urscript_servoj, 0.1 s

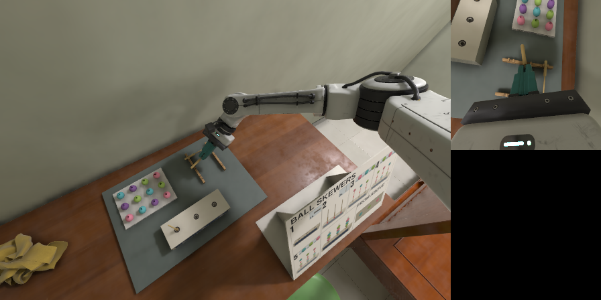R joints 52 67 -110 91 109 -49 89, 810 72 88, -7 70 -71, 92 32 23, 3. Torso joints 562. Base. Head -30 60. Camera 500 162 667, 43 -25 -87, -50 -87 0
servoj([0.9121, 1.1641, -1.9129, 1.5899, 1.9096, -0.8548, 1.5533])
rq_move(247)
set_torso([0.562])
set_base([0.000, 0.000, 0.0000])
set_head([-0.5252, 1.0471])

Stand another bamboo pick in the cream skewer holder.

servoj([0.9422, 1.1784, -1.8963, 1.6715, 1.8834, -0.8783, 1.3636])
rq_move(254)
set_base([0.000, 0.000, -0.0001])
